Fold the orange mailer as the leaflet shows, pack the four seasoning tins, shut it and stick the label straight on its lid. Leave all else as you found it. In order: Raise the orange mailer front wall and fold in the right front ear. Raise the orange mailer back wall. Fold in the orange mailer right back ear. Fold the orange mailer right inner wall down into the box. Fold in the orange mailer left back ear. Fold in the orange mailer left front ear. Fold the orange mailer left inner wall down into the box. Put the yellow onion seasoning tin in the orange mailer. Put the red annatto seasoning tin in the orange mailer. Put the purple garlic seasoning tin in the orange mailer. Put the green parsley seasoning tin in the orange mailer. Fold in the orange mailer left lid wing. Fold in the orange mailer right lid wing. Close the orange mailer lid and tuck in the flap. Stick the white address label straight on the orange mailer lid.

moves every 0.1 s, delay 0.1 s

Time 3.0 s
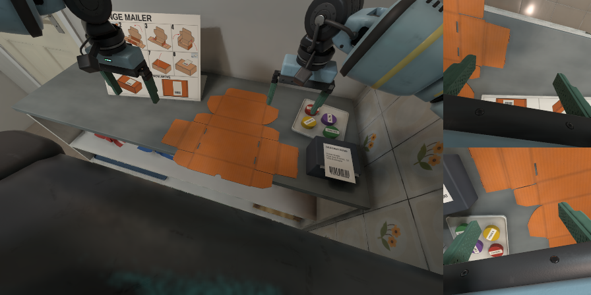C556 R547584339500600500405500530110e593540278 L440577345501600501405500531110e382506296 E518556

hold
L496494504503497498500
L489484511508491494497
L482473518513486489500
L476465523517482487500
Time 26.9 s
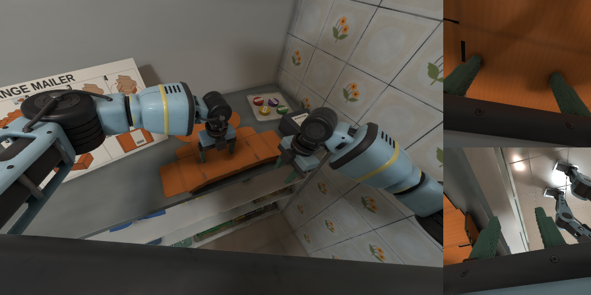C550 R549624321484599494536500407050e611582270 L495624342500600500593500538098e428552309 E504550

R500502502
hold
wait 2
R500501514500498500504
R500501526500497500512
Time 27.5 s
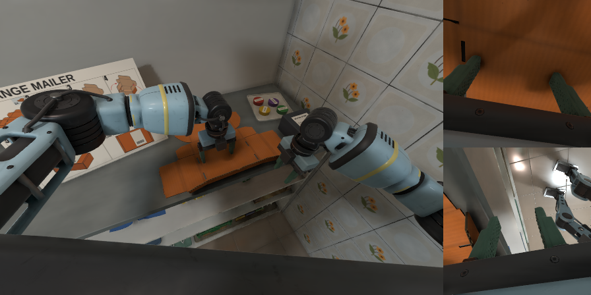C550 R549624321484599494536500407050e611582270 L495624342500600500593500538098e428552309 E504550

R498500527500498500500
R495499523500499500510
R491499517
R486500513500500500505
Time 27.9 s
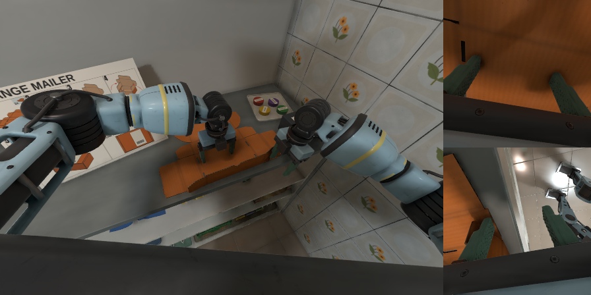C550 R548624331484598493540500408071e605581276 L495624342500600500593500538098e428552309 E504550

R483500509
R480500506500500500496
R479500503
R479501501500500500486
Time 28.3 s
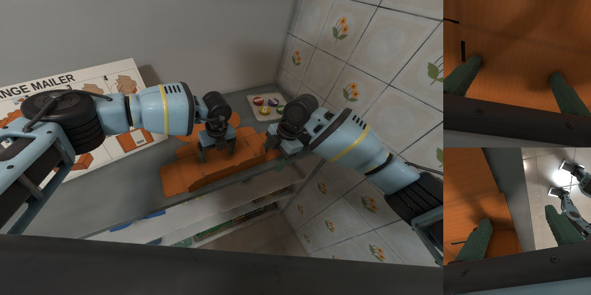C550 R541624335484599493540500408072e599581281 L495624342500600500593500538098e428552309 E504550

R480501500
R480501499500500500482
R482501498
R483503497500500501479
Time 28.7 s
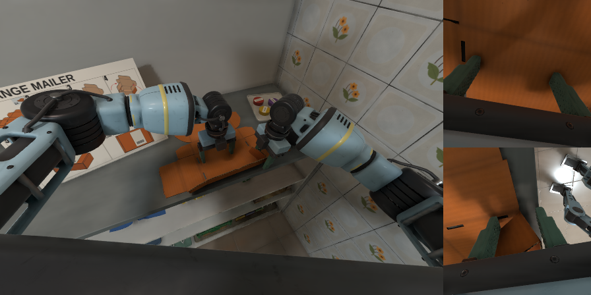C550 R531623334485599493540500408041e592581284 L495624342500600500593500538098e428552309 E504550

R488502496
R493501496500500500490
R497501496499500500487
R499501497
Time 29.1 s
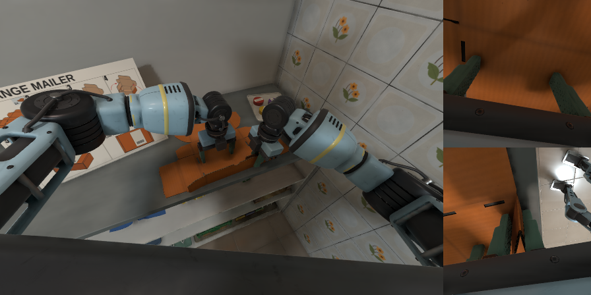C550 R527624332484599494539500408017e591582284 L495624342500600500593500538098e428552309 E504550

R500501499500500500497
hold
hold
hold
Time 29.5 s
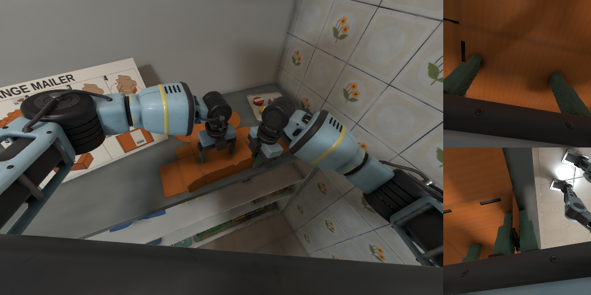C550 R526624331484599494539501408008e591583283 L495624342500600500593500538098e428552309 E504550

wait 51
R500501501 L498502499499501501487
L498490500499500501473
L497476501500499499500
R501501499 L495465501501499497484
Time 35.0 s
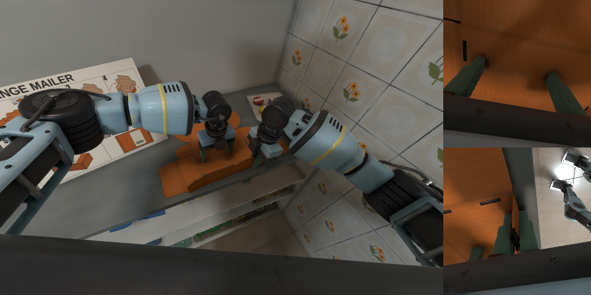C551 R526623331484599493539500408008e591582283 L494621341499600500593501538073e426549308 E504550

R504501491500501500500 L484464498503500491500
R509501484 L472464496506501484494
R510502482499501500500 L464463494508501479500
R509501483499501500500 L462462493509500478494
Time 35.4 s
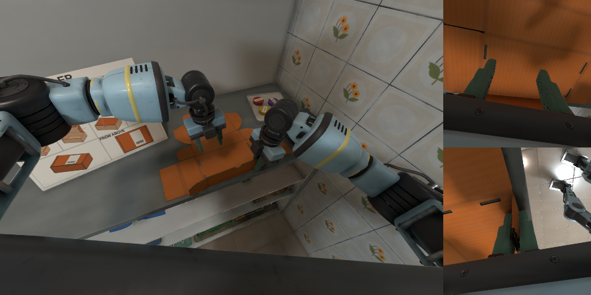C551 R528623328484599494538501408008e594584281 L488607341513599505592486538058e411545305 E504550

R505501489 L462464493509500477500
R502500496 L465468494508500477500
R500495499498500500500 L470482495506500476500e450509455
R499487500497500501500 L477497496503499475497
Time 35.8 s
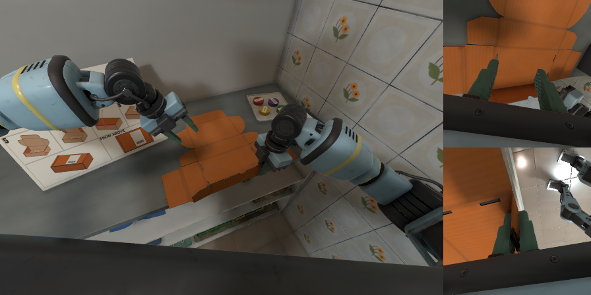C551 R531623323484598494537500407008e598585278 L472590338546587518581451533052e380545289 E504550

R499477500495500502500e501486509 L483509498502497475500
R500469499494500502500e505476513 L487517499501497475500
R500463499493500503500e506468513 L489520498500497475500
R500462499493501503500e505466512 L489522499500496475500
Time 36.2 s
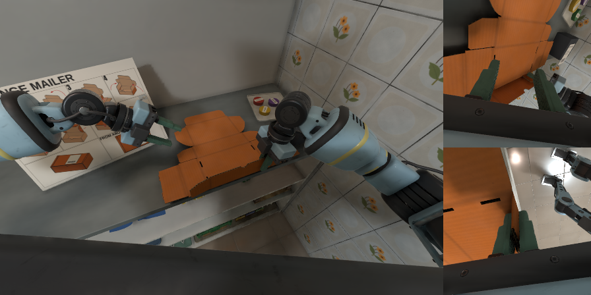C551 R531614323482598488537495407008e599578282 L464592336574563522555423533049e366553272 E504550

R499467499494501503500e503472509 L489522499500496476500
R499473499494500503500e502476507 L490522499499497478500
R500478500495500502500e501481506 L490520499500497479500
R500483500497500501500e500489504 L490519499500497479500
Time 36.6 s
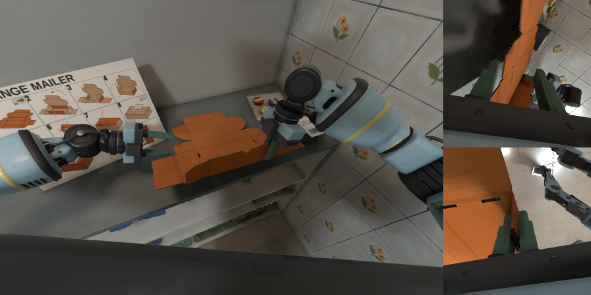C551 R530599322477595479537488408008e601565286 L459601336591533526523410536049e363566262 E504550

R500491499498500501500 L493513499500498485500
R500496500
hold
L501501500
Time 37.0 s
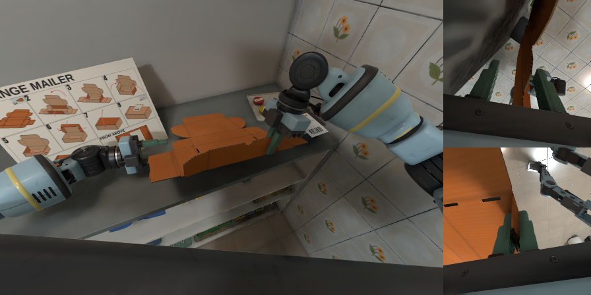C551 R530594322476594476537486408008e601562287 L456606336595514529502407536049e365576257 E504550

hold
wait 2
R500500499
hold
R500500499
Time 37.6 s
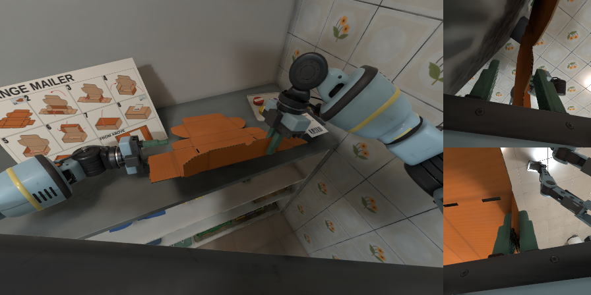C551 R530594322476594476537486408008e601562287 L456607336595514529503407536049e365577257 E504550

hold
hold
L510499502500503498497
L521497505499506497500
L527497508499508497500
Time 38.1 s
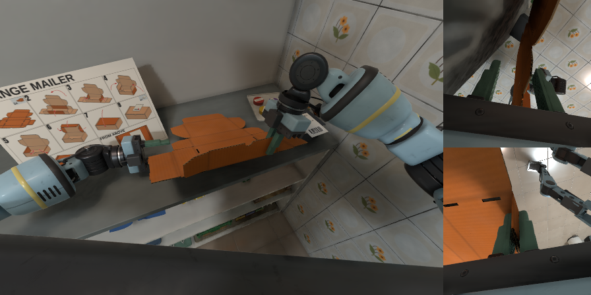C551 R530594322476594476537486408008e601562287 L459606336596512526502407536046e366578258 E504550

L529496509499508497495
L530496509498509497500
L528496508498509497500
L525496507499507497500
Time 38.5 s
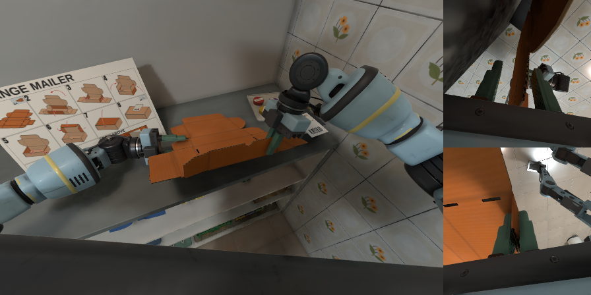C551 R530594322476594476537486408008e601562287 L472604340599508512503408538041e375582269 E504550

L520497505499506498460
L511498503
hold
hold
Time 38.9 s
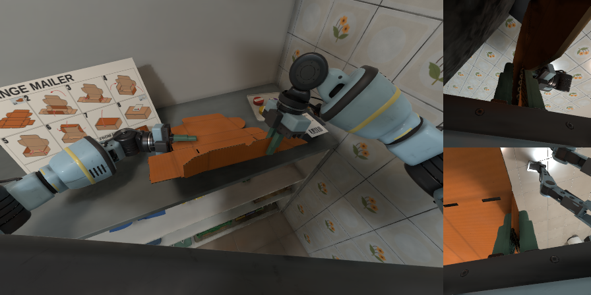C551 R530594322476594476537486408008e601562287 L479603342600506505503408539003e382584276 E504550

hold
L500501500500500500500
R500501500 L500501500501500501500
R500504500501500499500 L500501501507501503500
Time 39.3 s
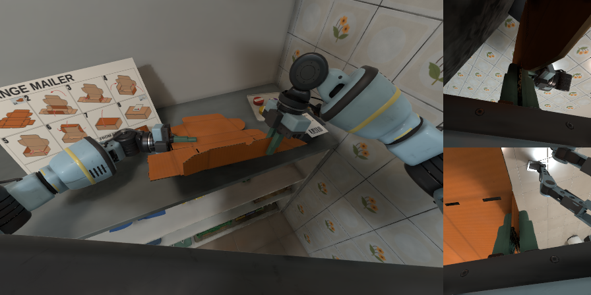C551 R530594322476594476537486408008e601562287 L479603342600505506503408538002e383585275 E504550

R500507500 L500501502515502505500
R500509500502500499500 L500502501518503507500
R500510501502500499500 L500503501519503507500
R500510501502500499500 L500504500520503507500
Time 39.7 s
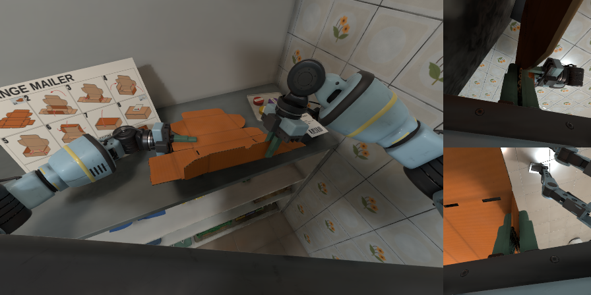C551 R530598322477595478537488408008e601564286 L479604343599512505511402514002e383584276 E504550

R500510501502500499500 L500504500520503508500
R501511501502500499500 L500504500520503508500
R501511500502500499500 L501504500520503508500
R501511500502500499500 L501504499520503508500
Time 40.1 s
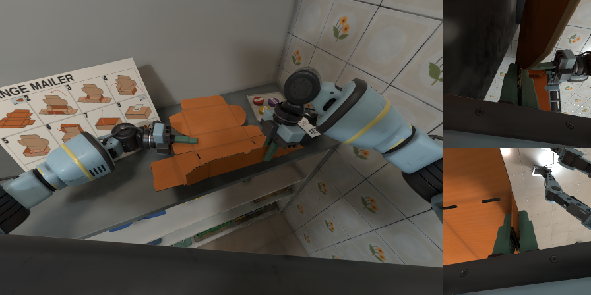C551 R530602322478596481537490408008e601566285 L479605343598519507519403487002e382584276 E504550

R500511500502500499500 L500505498521503508500
R500512501502500499500 L500505498521503508500
R500512501502500499500 L500505498520502508500
R501512501502500499500 L500506497520502508500
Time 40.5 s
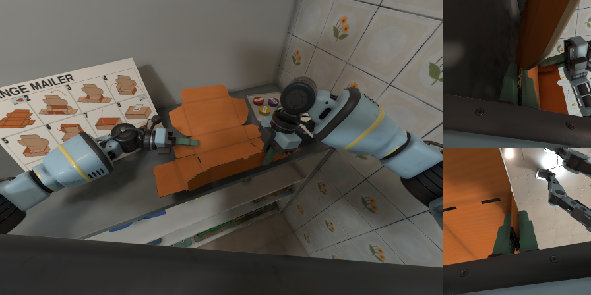C551 R530608322480597484537492407008e602568284 L479607343596526511528414458002e381583275 E504550

R501512500502500499500 L500507497520502508500
R501512500503500498500 L500507497521502508500
R501513500 L500506497521502508500e495495497
R501513500502500499500 L500507497520502509500e494495497
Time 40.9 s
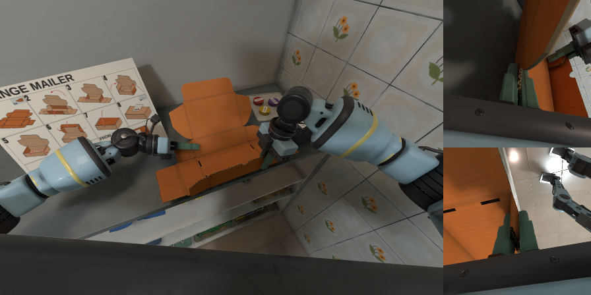C551 R530613322481597488537495407008e602570283 L480610341593531518535434433002e379584273 E504550

R501513500502500499500 L500508497521501509500e495498496
R501514500502500498500 L500510496521501508500
R501513500502500498500 L500508496521501508500
R501513500502499499500 L500509496521500508500
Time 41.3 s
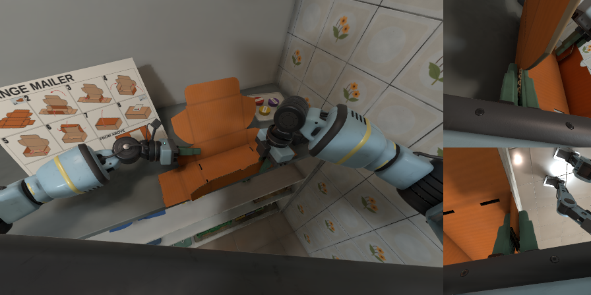C551 R530619323483598491537498407008e602573282 L481613339590533527539462416002e377584271 E504550

R502512500502499499500 L500509497521500508500
R502508499501500499500 L500507497519500509500
L500504497515499509500
R501501499 L499502499508500507500
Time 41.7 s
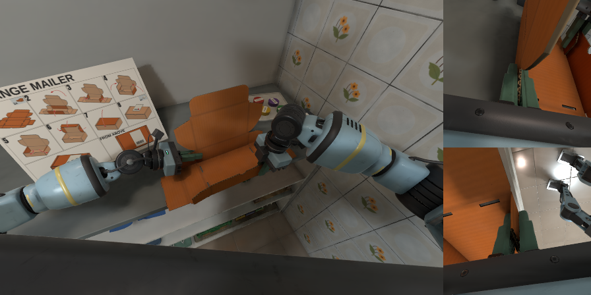C551 R530623323484598494537500407008e602575281 L482615337587532537542492409002e376584268 E504550

L497503501502500504500
L497503502
hold
hold
R500494499500499499500 L497495502
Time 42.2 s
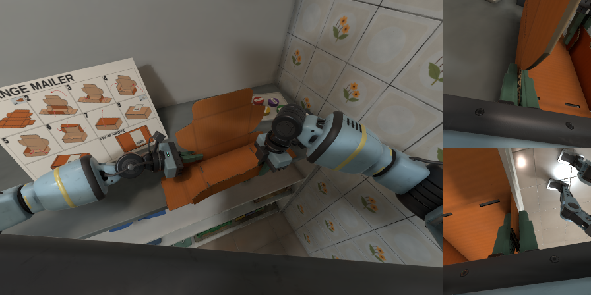C551 R531623323484598494537500407008e602575281 L482615337586532539542497409002e375582269 E504550

R500486499500498499500 L497488502
R500481500500498500500 L498483503
R501482500499498500500 L499482502500500501500
R500482500499498500500e500488505 L499482503
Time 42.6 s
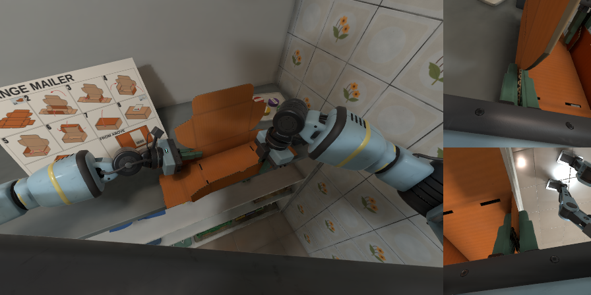C551 R530619323484598494539501408008e603573282 L482611337586534538542497409002e374579270 E504550

R500483500500498499500 L499484502
R500490499 L499489501
R500496499 L499496501501500501500
R500500500499499500500 L499500502
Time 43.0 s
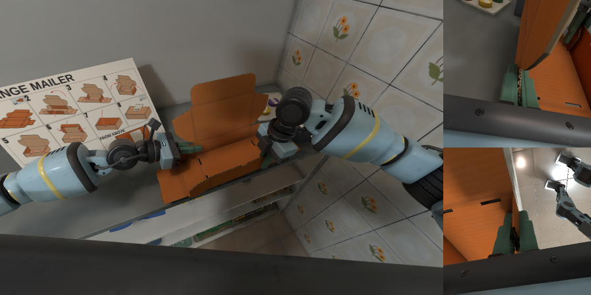C551 R530612323484599493541500409008e603569283 L482604337586534538541497409002e373576271 E504550

hold
hold
B500500501
B500498508
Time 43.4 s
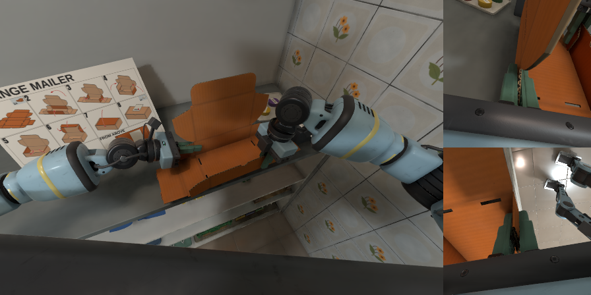C551 R530612323484599493541500409008e602569283 L482604337586534537541497409002e373576271 E504550

B501495521
B501492536
B502490550
B502488560
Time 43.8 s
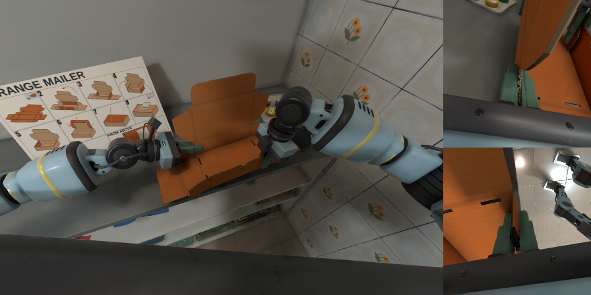C551 R530612323484599493541500409008e603569284 L482604337586534538541497409002e373576271 E504550

B502486567
B502485570
B503486570
B503487566
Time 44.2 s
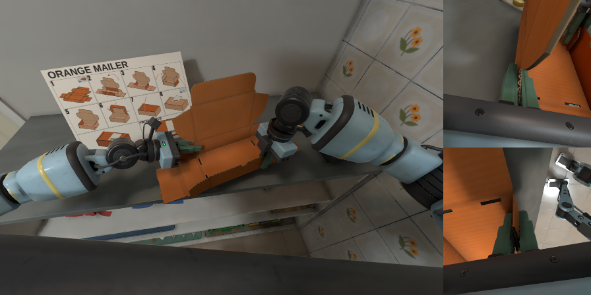C551 R530612323484599493541500409008e602569284 L482604337586534537541497409002e373576271 E504550

B502488559
B501490548
B501492536
B501495522
